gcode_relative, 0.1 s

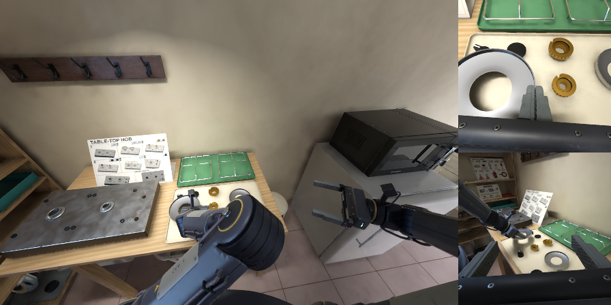R 364 -278 314, 41 90 -12, 91 -41 3, 110. L 472 148 77, 70 4 -71, 5 -100 -1, 1. Base. Camera 59 -1 727, 79 1 -61, 2 -100 0

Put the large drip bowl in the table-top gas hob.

T2 G91 G1 X-0.2 Y9.2 Z18.9 A0.0 B0.1 C1.0 S0.0
